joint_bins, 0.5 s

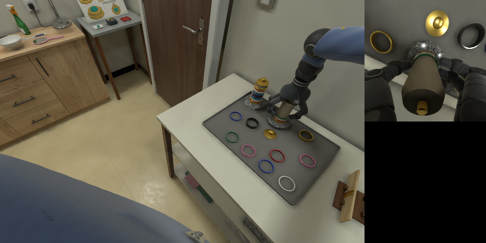R joints 102 7 -120 77 -65 16 56, 868 46 66, 1 -3 -100, -25 97 -3, 62, tips 0 -44 170, 15 40 168, -15 40 169. Torso joints 693. Camera 117 47 704, 49 41 -77, 64 -77 0

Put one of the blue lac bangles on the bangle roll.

135 133 129 143 127 128 136 108 128 127 130 128 130 131 128 131 131 128
